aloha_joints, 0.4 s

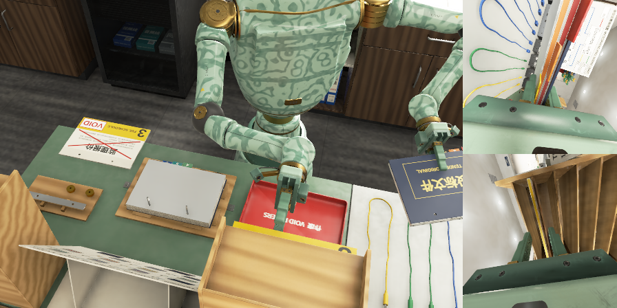R joints 70 17 -59 76 -2 -87 11, 745 -205 328, 90 -43 0, 0 0 -100, 35. L joints 93 73 -123 121 -19 -55 46, 542 321 169, 96 -13 -24, 25 0 97, 17. Torso joints 324. Base. Camera 1244 -388 1147, -65 11 -75, 16 99 0
[1.619, 1.266, -2.152, 2.114, -0.324, -0.955, 0.798, 0.15, 1.228, 0.295, -1.023, 1.318, -0.037, -1.521, 0.198, 0.31, 0.324, 0.000, 0.000, 0.000]

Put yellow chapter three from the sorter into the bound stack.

[1.612, 1.268, -2.148, 2.117, -0.342, -0.966, 0.812, 0.00, 1.308, 0.273, -1.087, 1.133, -0.047, -1.387, 0.227, 0.28, 0.324, 0.000, 0.000, 0.000]
